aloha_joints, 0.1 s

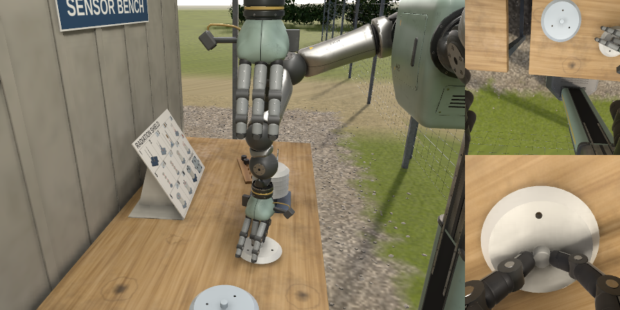R joints 74 1 -115 75 -59 -10 96, 463 44 35, 2 4 -100, 34 94 4, 11, tips 0 -16 144, 23 86 141, 0 13 145, -23 89 140. L joints 156 51 -140 113 -84 36 -134, 448 353 496, 0 -1 -100, 0 -100 1, 126, tips 0 76 145, 23 -74 147, 0 -74 147, -23 -74 147. Torso joints 939. Base. Camera 409 933 660, 14 -92 -38, -99 -15 0
[2.727, 0.891, -2.438, 1.971, -1.463, 0.632, -2.331, 1.00, 0.000, 0.076, 0.145, 0.023, -0.074, 0.147, 0.000, -0.074, 0.147, -0.023, -0.074, 0.147, 1.284, 0.009, -2.008, 1.315, -1.033, -0.180, 1.669, 0.09, 0.000, -0.016, 0.144, 0.023, 0.086, 0.141, 0.000, 0.013, 0.145, -0.023, 0.089, 0.140, 0.939, 0.000, 0.000, 0.000]

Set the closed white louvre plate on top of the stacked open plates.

[2.727, 0.891, -2.438, 1.971, -1.463, 0.632, -2.331, 1.00, 0.000, 0.076, 0.145, 0.023, -0.074, 0.147, 0.000, -0.074, 0.147, -0.023, -0.074, 0.147, 1.299, 0.020, -1.996, 1.343, -1.049, -0.181, 1.682, 0.00, 0.000, 0.002, 0.135, 0.023, 0.080, 0.144, 0.000, -0.014, 0.131, -0.023, 0.088, 0.140, 0.939, 0.000, 0.000, 0.000]
